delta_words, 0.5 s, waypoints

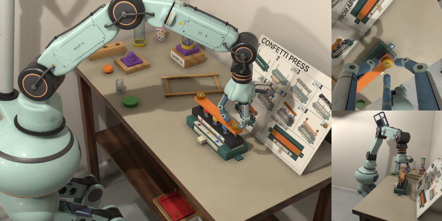R 223 973 1279, 0 100 0, -68 0 -73, 41, tips 0 -29 147, 25 14 146, -24 15 147. Camera 1895, 0 59 81, 100 0 0

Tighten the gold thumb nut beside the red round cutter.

R left 20 up 42 away 32 ccw 44 close 1i500500500m500500500
